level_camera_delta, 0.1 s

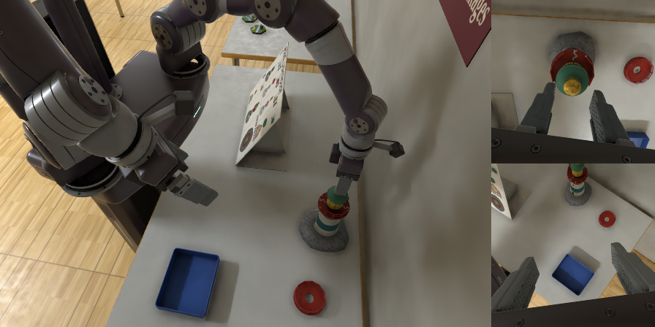R -100 416 304, 42 88 23, 56 -5 -83, 94. L 228 647 448, 2 100 -1, -32 0 -95, 46. Base. Camera 917, -2 78 62, 100 3 0

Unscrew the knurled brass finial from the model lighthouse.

R500500500 L501515500501500501500 B500500500
